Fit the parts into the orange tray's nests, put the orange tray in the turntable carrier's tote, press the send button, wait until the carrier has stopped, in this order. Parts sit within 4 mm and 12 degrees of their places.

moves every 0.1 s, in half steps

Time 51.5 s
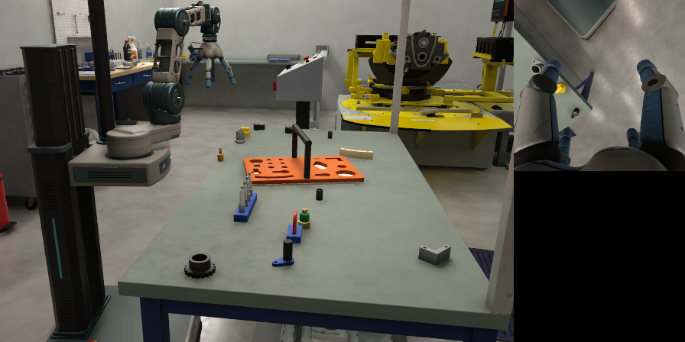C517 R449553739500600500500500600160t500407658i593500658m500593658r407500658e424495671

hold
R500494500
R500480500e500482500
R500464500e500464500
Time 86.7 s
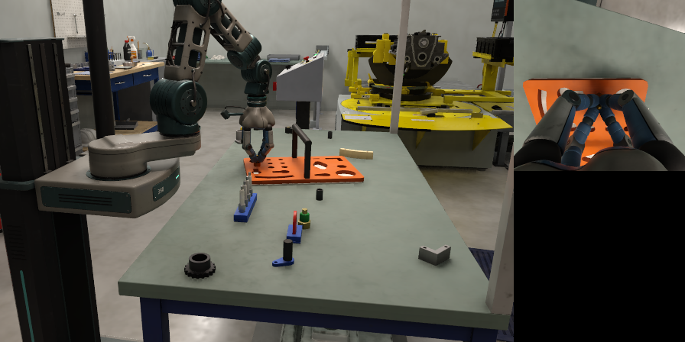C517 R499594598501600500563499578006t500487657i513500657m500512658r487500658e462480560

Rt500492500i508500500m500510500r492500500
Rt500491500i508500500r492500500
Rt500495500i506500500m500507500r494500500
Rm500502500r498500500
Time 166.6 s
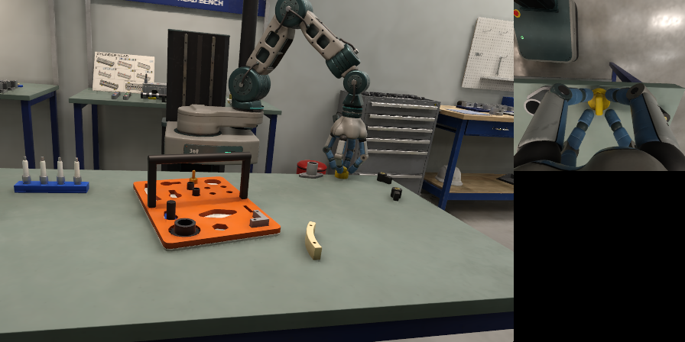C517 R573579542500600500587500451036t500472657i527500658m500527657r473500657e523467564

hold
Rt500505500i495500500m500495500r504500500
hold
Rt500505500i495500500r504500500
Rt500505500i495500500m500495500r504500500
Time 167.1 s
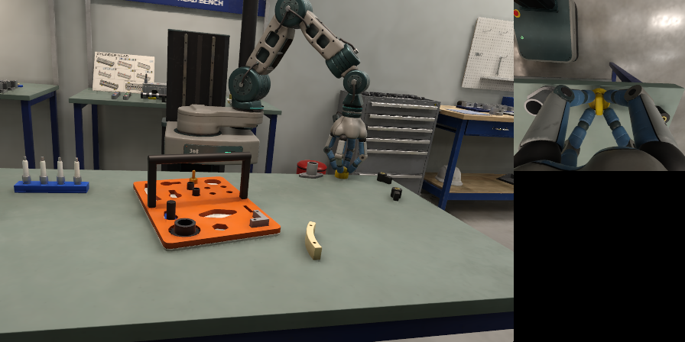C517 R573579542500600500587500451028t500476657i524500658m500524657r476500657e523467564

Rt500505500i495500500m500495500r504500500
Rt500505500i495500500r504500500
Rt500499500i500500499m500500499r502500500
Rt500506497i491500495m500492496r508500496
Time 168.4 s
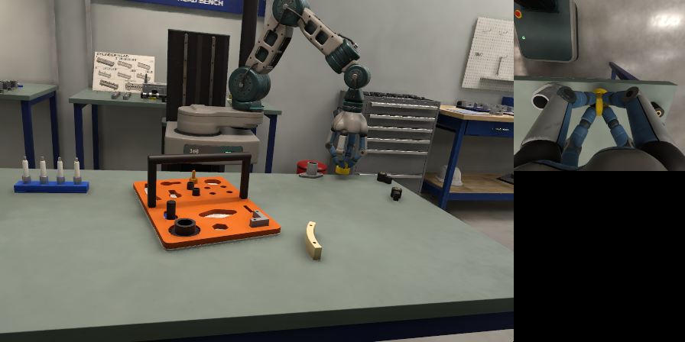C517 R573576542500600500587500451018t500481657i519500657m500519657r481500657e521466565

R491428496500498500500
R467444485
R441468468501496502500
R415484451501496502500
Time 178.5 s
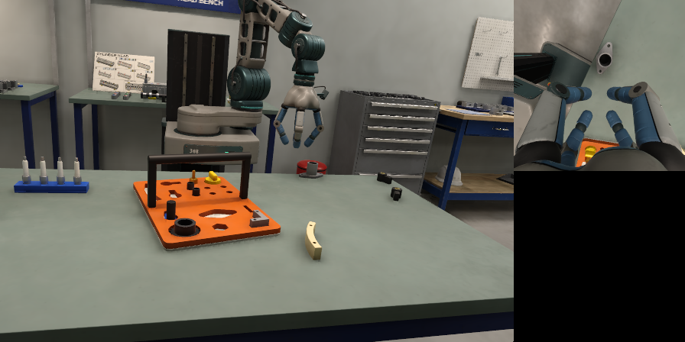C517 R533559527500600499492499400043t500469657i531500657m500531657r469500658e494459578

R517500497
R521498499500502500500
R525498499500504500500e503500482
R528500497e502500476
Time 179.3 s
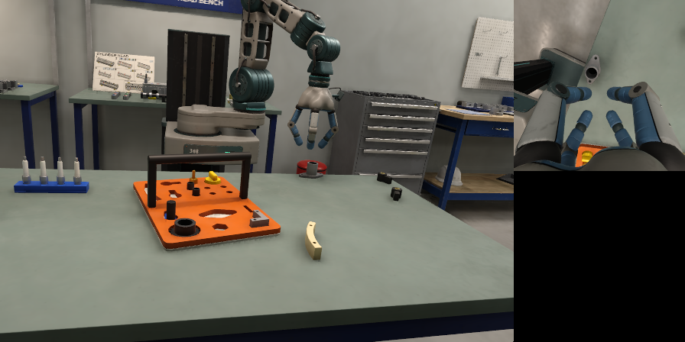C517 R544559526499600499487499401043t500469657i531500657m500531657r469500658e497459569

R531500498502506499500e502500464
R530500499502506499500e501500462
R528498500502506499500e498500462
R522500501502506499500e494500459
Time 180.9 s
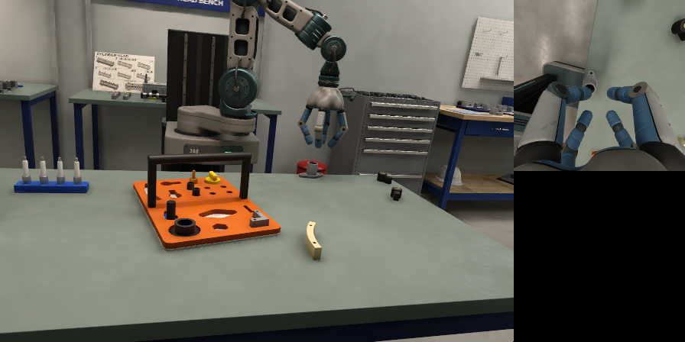C517 R550558531500600499469499405043t500469657i531500657m500531657r469500658e487459537

R479500512501504502500e481500476
R483500510500504500500e482500481
R483500510e483500482
R485500509502502499500e485500486
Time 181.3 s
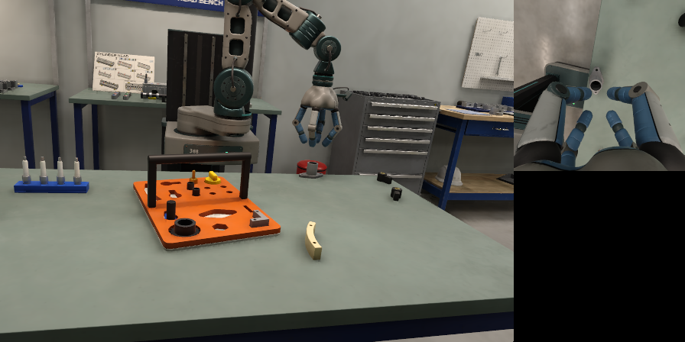C517 R547558534500600499466499406043t500469657i531500657m500531657r469500658e483459533

R485500506e488500488
R490500506501502502500e492500491
R493498504e496500493
R497498502500502500500
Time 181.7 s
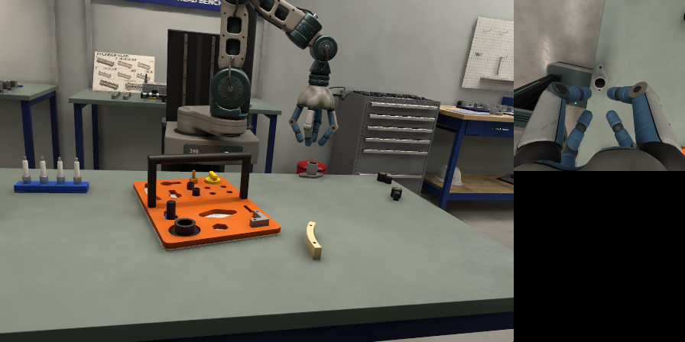C517 R544558535500600500465500406043t500469657i531500657m500531657r469500658e481459531

hold
hold
R500504500
R505516501
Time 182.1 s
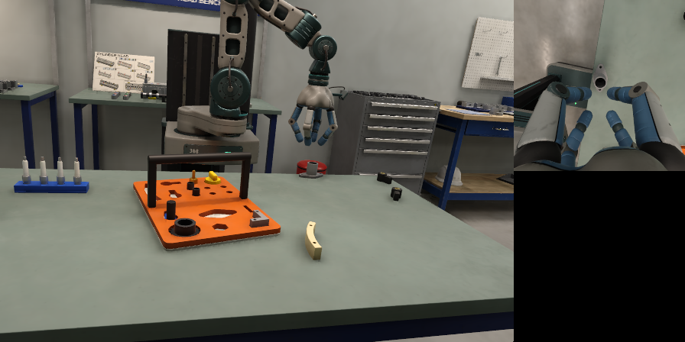C517 R544558535500600500465500406043t500469657i531500657m500531657r469500658e481459531

R511532503500502500500
R516552504500506500500
R519566505500506500500
R515568505500504500500
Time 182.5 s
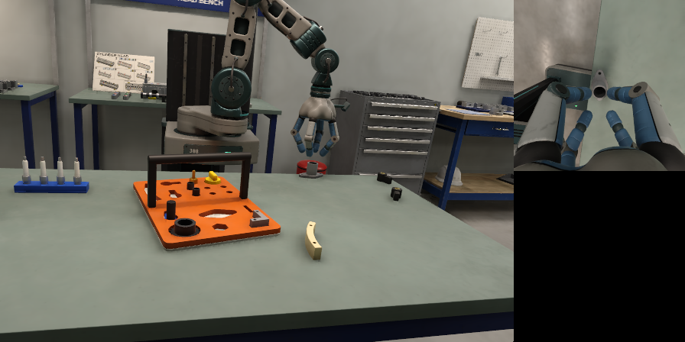C517 R547568536500600500462500408043t500469657i531500657m500531657r469500658e490460532

R507560503
R501546502
R500534500
R500520500
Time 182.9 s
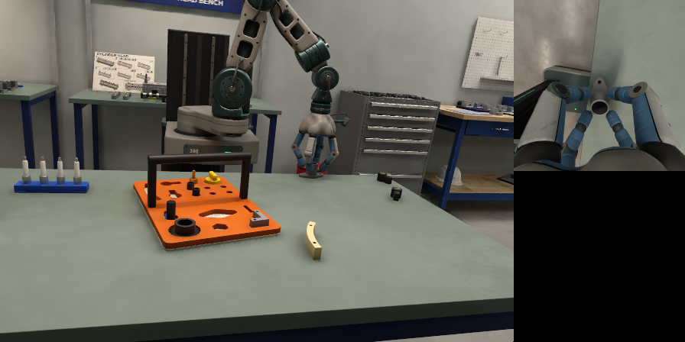C517 R548579536499600500461500408043t500469657i531500657m500531657r469500658e499461533

hold
hold
hold
hold
Rt500504500i495500500m500496500r505500500
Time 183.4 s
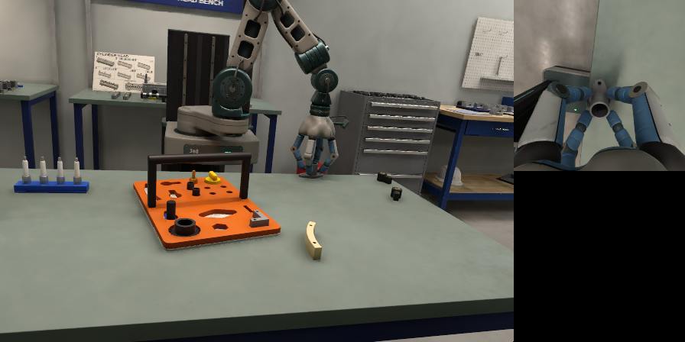C517 R548580536500600500461500408043t500469657i531500657m500531657r469500658e500461533

hold
Rt500504500i495500500m500496500r505500500
Rt500504500i495500500m500496500r506500500
Rt500504500i495500500m500496500r505500500
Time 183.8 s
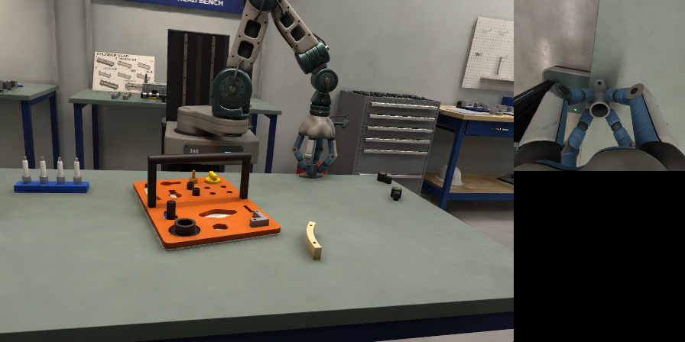C517 R548580536500600500461500408035t500473657i527500657m500527657r473500658e500461533

Rt500504500i495500500m500496500r506500500
Rt500499500i500500499m500496500r501500499
Rt500502499i495500498m500496499r506500498
Rt500508496i486500493m500488494r514500493
Rt500514493i478500489m500481490r522500489
Rt500515493i476500488m500479489r524500488
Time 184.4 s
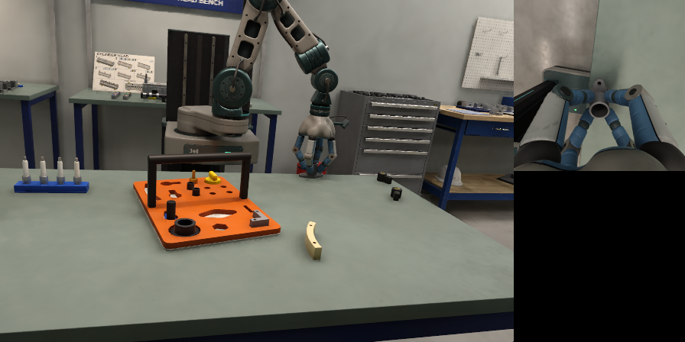C517 R548580536500600500461500408028t500476656i524500657m500523657r477500657e500461533

Rr523500488
Rt500513494
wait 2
R500480500
R499458498
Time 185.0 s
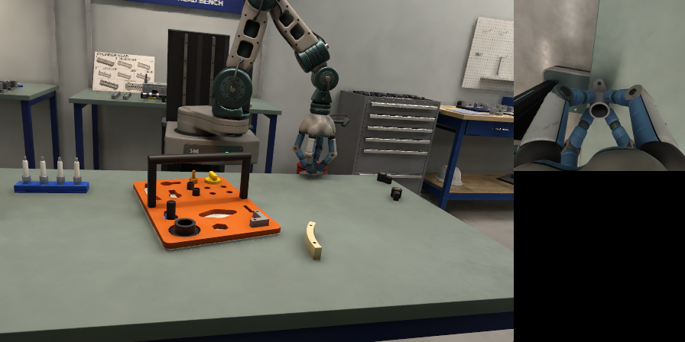C517 R548577536500600500461500408027t500477656i524500657m500523657r478500657e499461533

R498428497
R495406491
R486390476498500497500
R474384457499500494500
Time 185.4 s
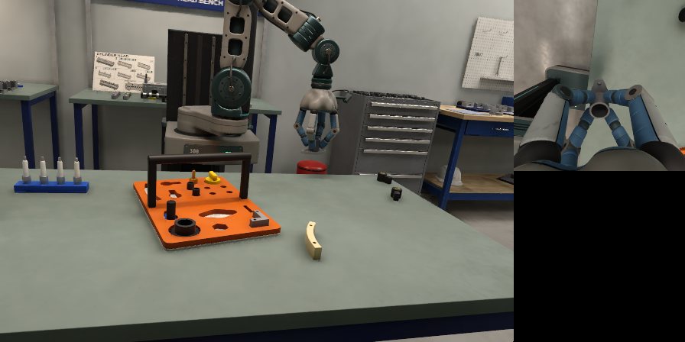C517 R546557533502600499461500408027t500477656i524500657m500523657r478500657e483459532

R462390436498498492500
R453406421497498495500
R443438404496498498500
R434468390497498502500
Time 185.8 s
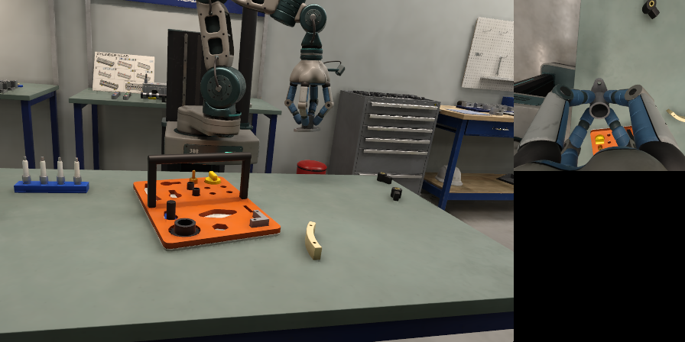C517 R536541515507600497463500407027t500477656i524500657m500523657r478500657e464461529

R431488381498496504500
R431496381
R429500382497498502500
R429500382495498503500
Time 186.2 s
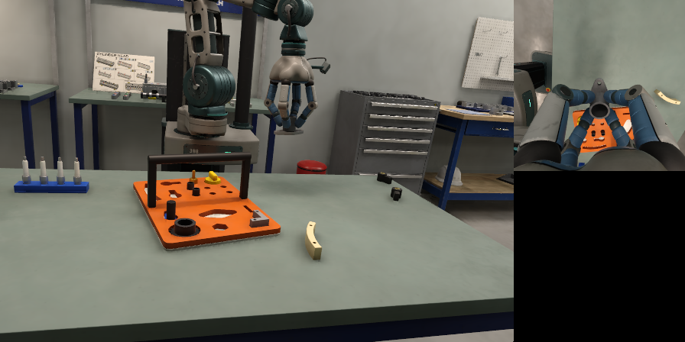C517 R521540491505600496465498406027t500477656i524500657m500523657r478500657e457460529

R432500382
R432500382498496504500
R431500381
R431500381497498502500
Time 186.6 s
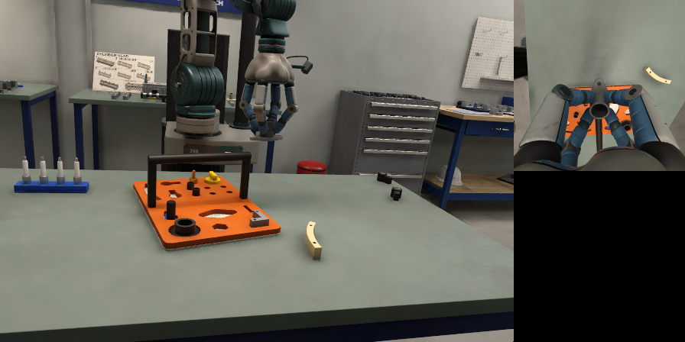C517 R506540466503600496467497406027t500477656i524500657m500523657r478500657e457459523

R432504382497498502500
R434512386497496502500
R441538398499498503500
R450566413502498503500
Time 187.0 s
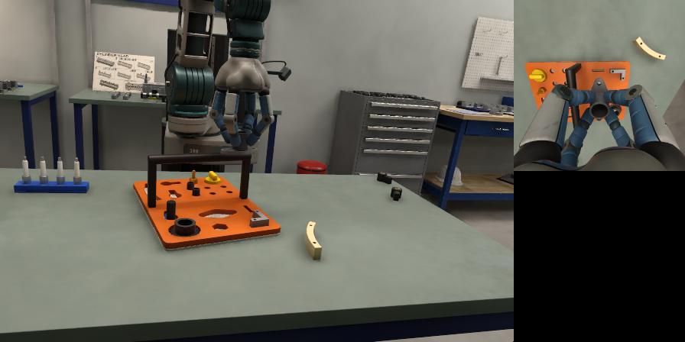C517 R493545444502600496469497405027t500477656i524500657m500523657r478500657e459460510

R464588435505498504500
R476598456507500503500e512528427
R488596477504500502500e510526443
R496586493t500513495i477499489m501479489r523499488
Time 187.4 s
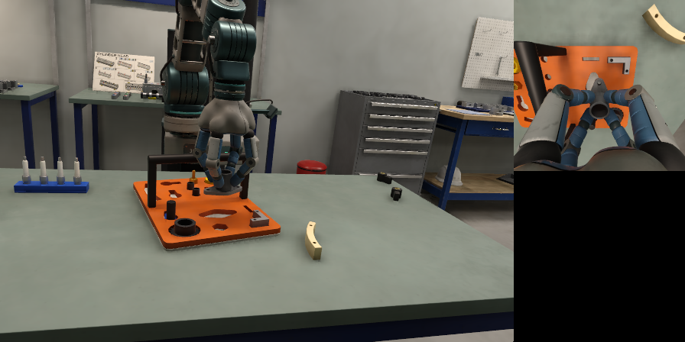C517 R488565436500600501470501405027t500477656i524500657m500523657r478500657e462466495

R499562505
R498540513
R497520511
Ri477499488m501479489r523499488
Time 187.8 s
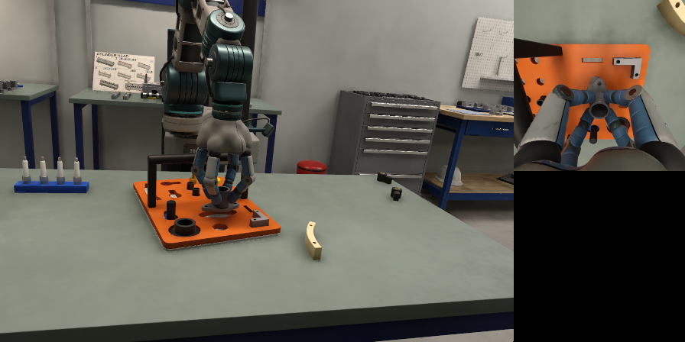C517 R487572438500600500470500405027t500477657i524500657m500523657r478500657e463467493

Rt500513494i477499488m501479489r523499488
Ri477499488m501479489r523499488
Ri477499488m501479489r523499488
Ri477499488m501479489r523499488
Ri477499488m501479489r523499488
Ri477499488m501479489r523499488
Ri477498488m501479489r523498488
R497506502i477498488m501479489r523498488
R491516508501500497500i477498488m501479489r523498488
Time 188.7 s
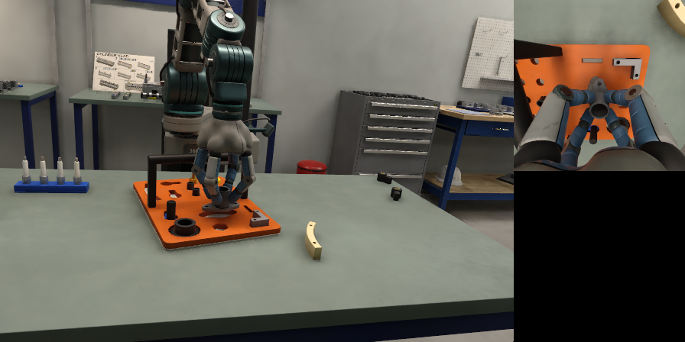C517 R487573438500600500470500405027t500477657i524500657m500523657r478500657e463467493

R492520510i477498488m501479489r523498488
R494514506i477498488m501479489r523498488
R499508503i477498488m501479489r523498488
R500506500i477498488m501479489r523498488
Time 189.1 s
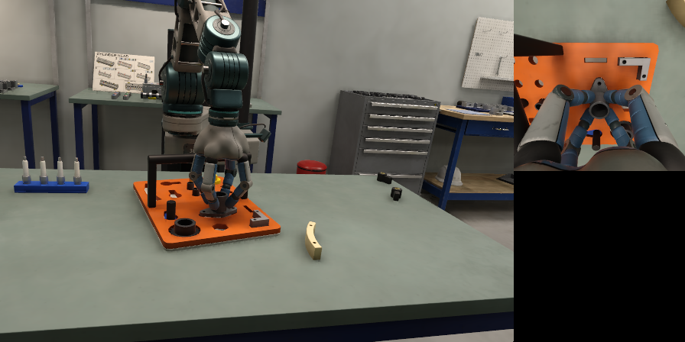C517 R486576439501600500470501405027t500477657i524500657m500523657r478500657e462468492

R500508500i477498488m501479489r523498488
R500514500i477498488m501479489r523498488
R500514500i477498488m501479489r523498488
Ri477498488m501479489r523498488
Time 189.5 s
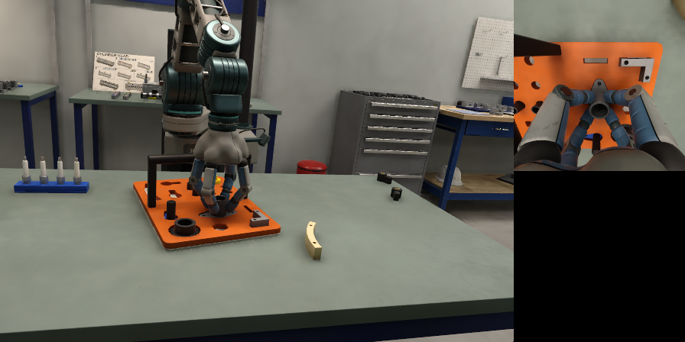C517 R486578439501600500470501405027t500477657i524500657m500523657r478500657e463468491

Ri477498488m501479489r523498488
Ri477498488m501479489r523498488
Ri477498488m501479489r523498488
Ri477498488m501479489r523498488
Ri477498488m501479488r523498488
R500500500t500510496i482498492m501484492r517498492
Rt500503499i494499498m500494498r506499498
Rt500499500i501500500m500501500r499500500
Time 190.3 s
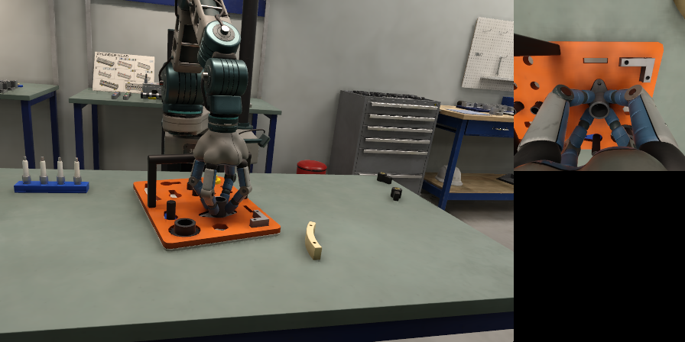C517 R486579439501600500470501405027t500476657i524500657m500523657r477500657e463468491

Rt500497500i503500500m500503500r497500500
Rt500495500i505500500m500505500r495500500
Rt500493500i507500499m500507500r491500499
Rr493500499
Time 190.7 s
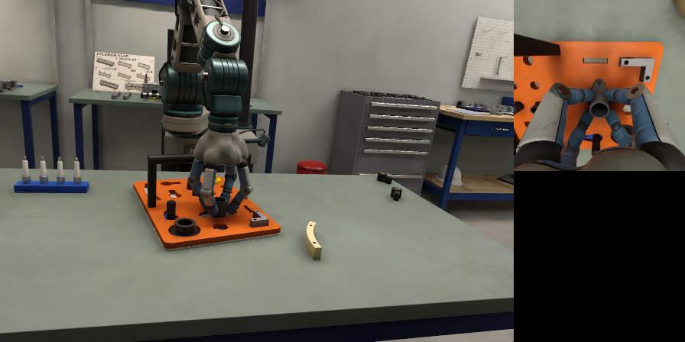C517 R486579439501600500470501405035t500472657i528500658m500527657r474500658e463468491

Rt500497500i503500500r496500500
hold
hold
R502482496
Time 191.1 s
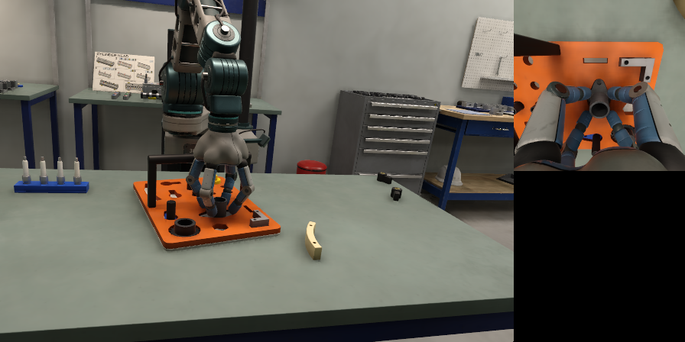C517 R486578439501600500470501405045t500468657i532500658m500532657r468500658e463468491

R506460490
R510438485
R513432487502498499500
R527448502502488499500
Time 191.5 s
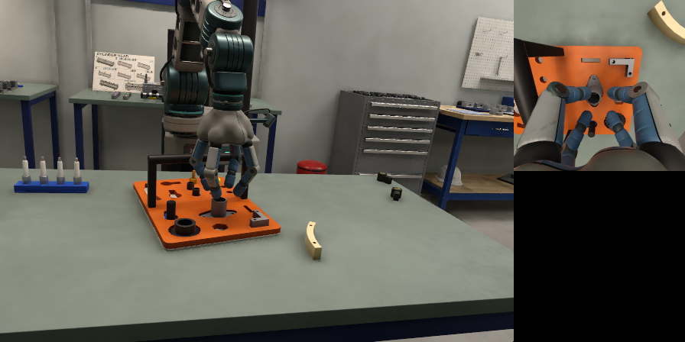C517 R489566436502600500471501404045t500468657i532500658m500532657r468500658e462466494

R545470520503476501500
R565488535503464501500
R577494543502458499500
R582498547502454499500
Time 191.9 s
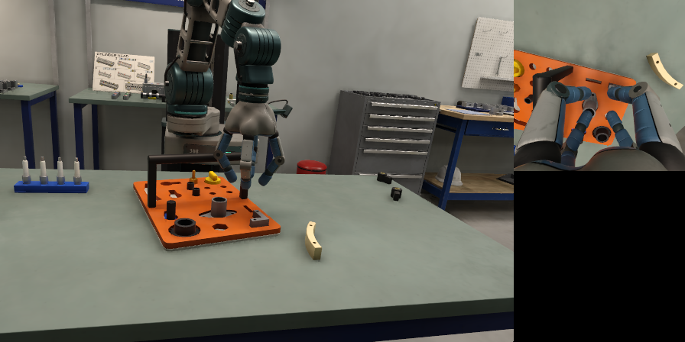C517 R502563444502600502497502400045t500468657i532500658m500532657r468500658e467465497

R583498549502452499500
R584498547502452499500
R584498547502454496500
R582498547502454496500
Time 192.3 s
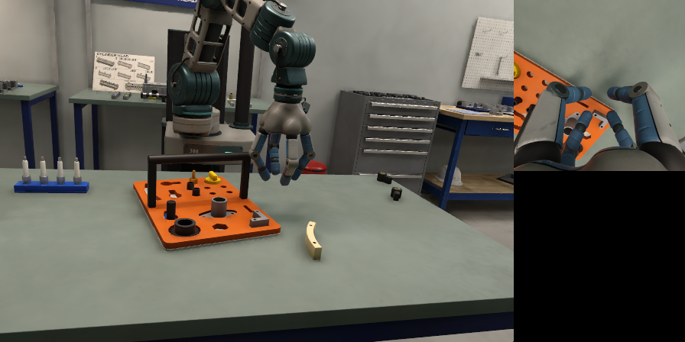C517 R520563454502600504531503405045t500468657i532500658m500532657r468500658e475466499

R582498547502454496500
R583498549502452496500
R583498549502452496500
R582498547501454497500
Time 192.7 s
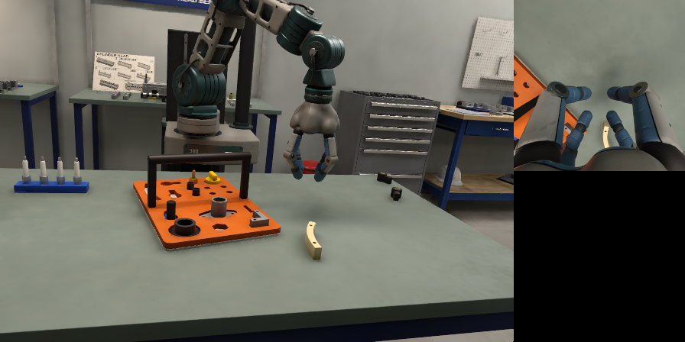C517 R537562464502600506562503421045t500468657i532500658m500532657r468500658e484467501

R583498546501454497500
R583498546502454496500
R583498549501454495500
R583498549501454495500
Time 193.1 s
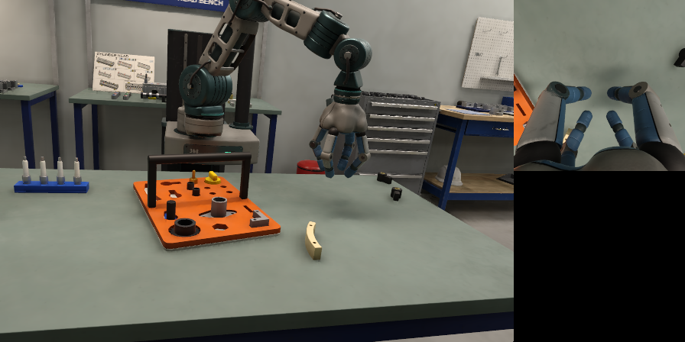C517 R555562473502600508584502446045t500468657i532500658m500532657r468500658e494470502

R583498549501452495500
R583498546501452495500
R582498547501454495500
R582498547501454495500
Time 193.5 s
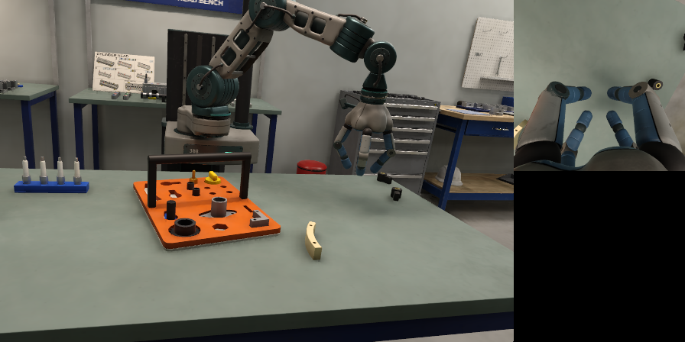C517 R572561483502600510598500478045t500468657i532500658m500532657r468500658e506474504

R582498547501454495500e556534508
R583498546500454493500
R583498549500454493500
R583498549502454492500
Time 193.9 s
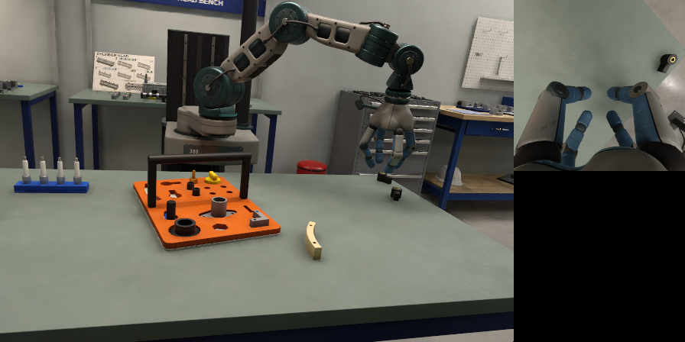C517 R587561492503599511600496508045t500468657i532500658m500532657r468500658e519481507

R582498547502454492500
R580498543500456493500
R573498540501460495500
R556500532500470496500
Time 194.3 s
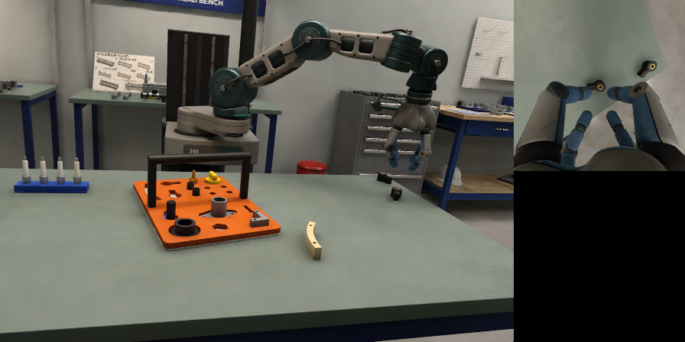C517 R605561502503599513591491541045t500468657i532500658m500532657r468500658e535490511

R536500521500480496500
R515498510
hold
hold
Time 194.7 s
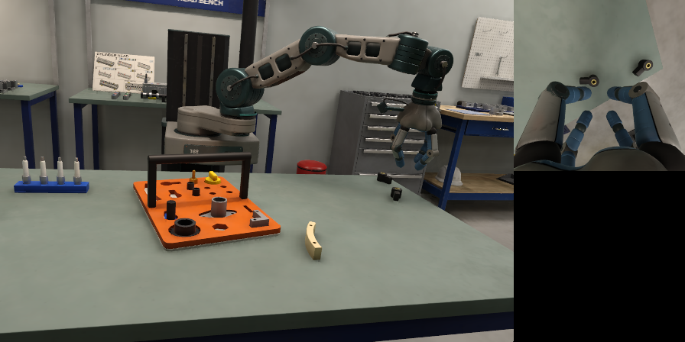C517 R609561504504599513588490547045t500468657i532500658m500532657r468500658e540493513

R499500498500500500500
hold
hold
R496514500i499500500r501500500
R489532502t500503499i494500498m500495498r506500498
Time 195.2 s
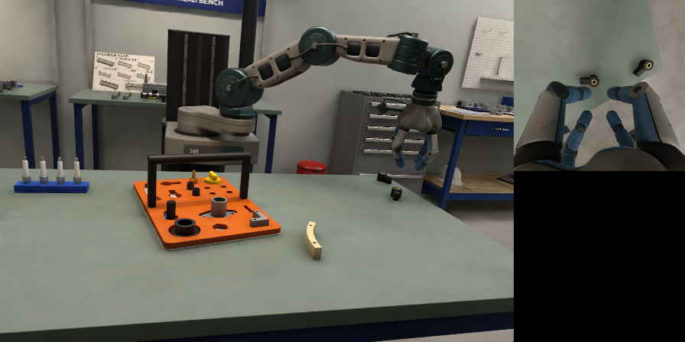C517 R609562504504599513588490547045t500468657i532500658m500532657r468500658e539493513

R479552501t500499500i499500500m500501500r501500500e468524475
R478564502t500503499i494500498m500495498r506500498
R483566503t500506498i491500496m500491497r510500496
R492560502t500508497i488500495m500487496r513500495
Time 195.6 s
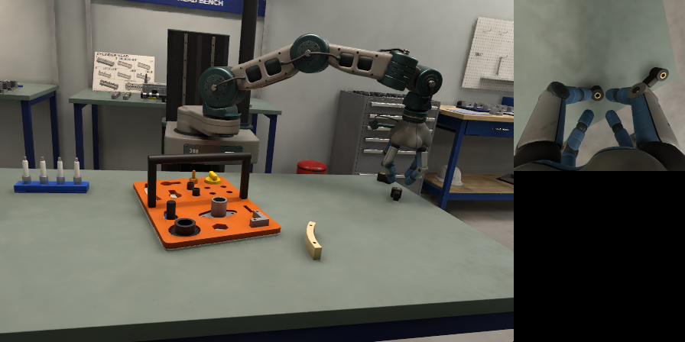C517 R605572504504599513588491547041t500469656i528500656m500529656r472500657e534499509

R498548501t500497502i504500502m500504502r496500502
R500536500t500495502m500507503
R500518500i510500504
hold
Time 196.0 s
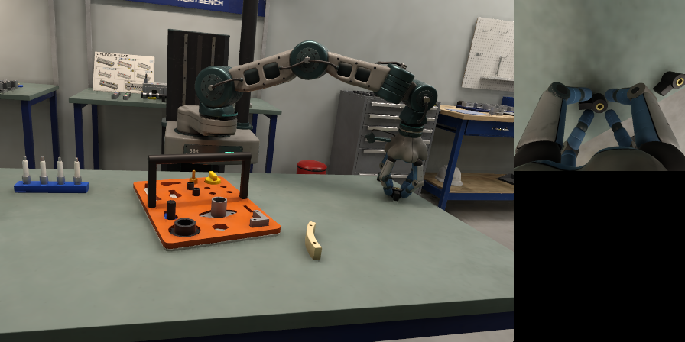C517 R604582504504599513588490547040t500469657i528500657m500529657r472500657e534502509

hold
R498500501
Rr499500500
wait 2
Rt500504501i495500500m500496501r506500500
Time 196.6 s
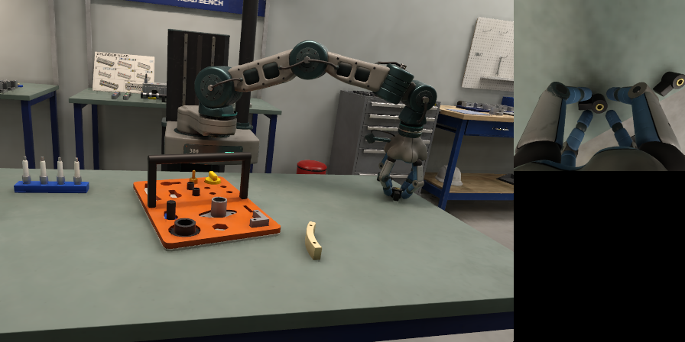C517 R604582505504599513588490547042t500469657i530500657m500530657r470500658e534502509

Rm500496500r506500500
Rt500504500i495500500m500495500
Rt500506500i495500500m500494500r506500500
Rt500506500i495500500r506500500
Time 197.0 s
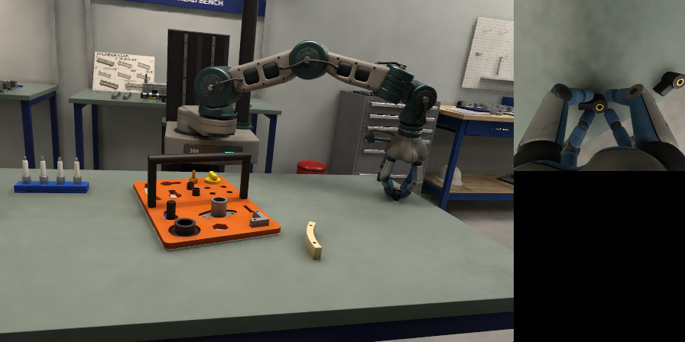C517 R604582505504599513588490547034t500473658i526500657m500526657r475500658e534502509

Rt500505500i495500500m500495500r506500500
Rt500506500i495500500m500495500r506500500
Rt500502499i498500499m500498499r503500499
Rt500507496i490500495m500490495r511500494
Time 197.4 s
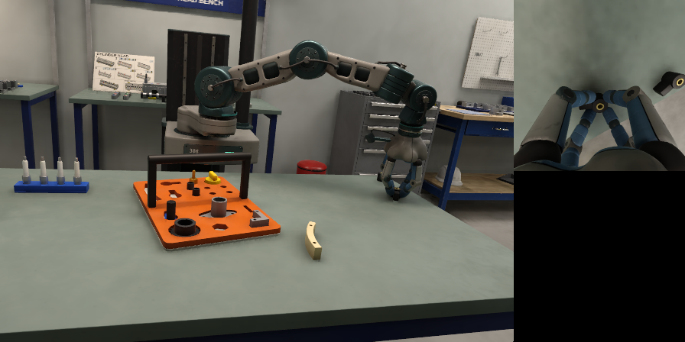C517 R604582505504599513588490547025t500478658i522500658m500522658r479500659e533502509

Rt500512493i481500490m500482490r520500489
Rt500516492i477500487m500477487r524500486
Rt500514493i478500488m500478488
hold
hold
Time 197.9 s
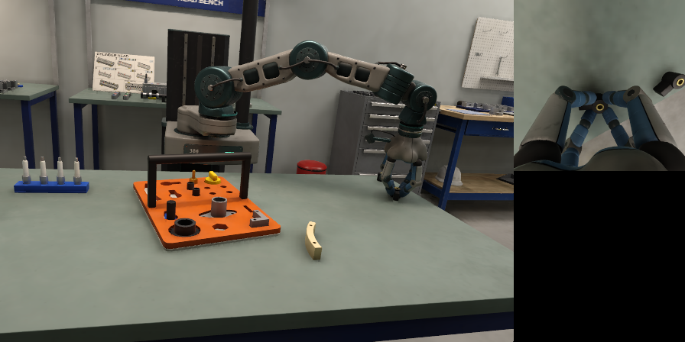C517 R604582505504599513588490547021t500480657i521500657m500520657r480500657e534502509

R500478500
R500454500
R496422498499502498500
R486402497498506497500
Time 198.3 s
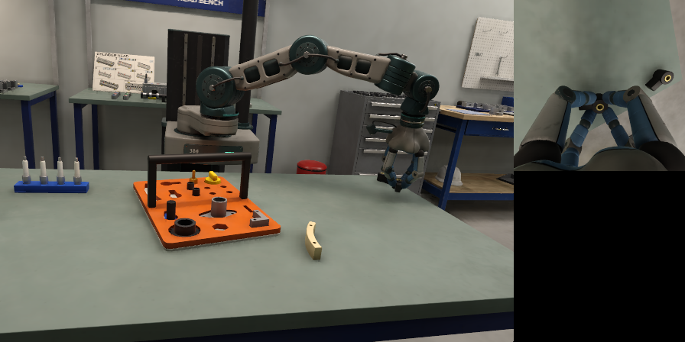C517 R604573505504599513588490546021t500480657i521500657m500520657r480500657e533497509

R467390492493516492500
R445394486488526488500
R417416478491536489500
R397444473496544493500e380440502
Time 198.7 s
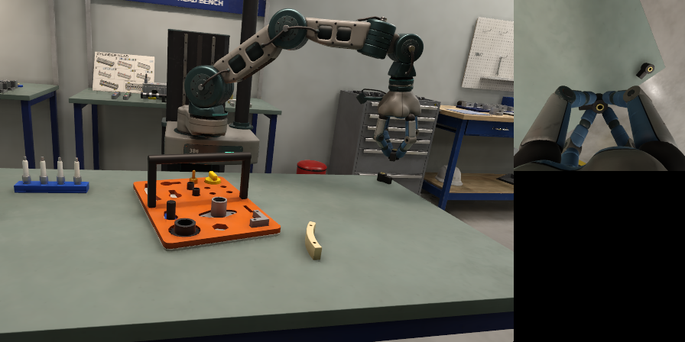C517 R597554502512599506593486535021t500480657i521500657m500520657r480500657e515483511

R388474469500552500500e388454499
R384492467502554503500
R382498466505554504500
R382500466505554504500
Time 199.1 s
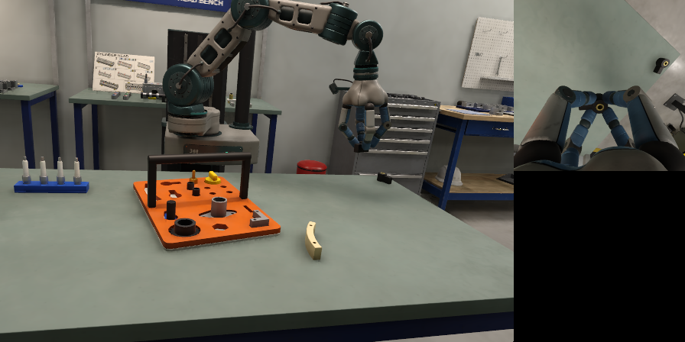C517 R573549496515599501599485499021t500480657i521500657m500520657r480500657e491473511

R382500466505554504500
R383498468503554505500
R383498468503554505500
R382500466504554502500
